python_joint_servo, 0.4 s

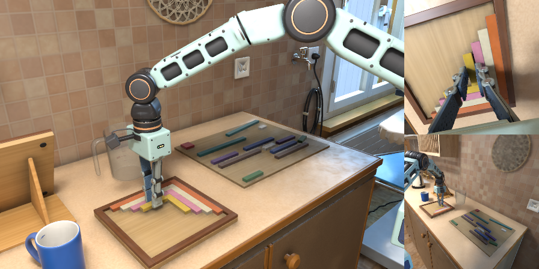R joints -25 57 8 62 -7 62 -48, 594 307 45, 0 0 -100, 99 -16 0, 17. Torso joints 437. Base. Camera 38 783 513, 59 -71 -39, -77 -64 -1
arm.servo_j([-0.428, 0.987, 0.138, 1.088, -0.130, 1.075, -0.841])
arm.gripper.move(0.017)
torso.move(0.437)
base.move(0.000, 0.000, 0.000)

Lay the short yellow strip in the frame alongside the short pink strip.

arm.servo_j([-0.422, 0.989, 0.138, 1.088, -0.130, 1.073, -0.846])
arm.gripper.move(0.012)
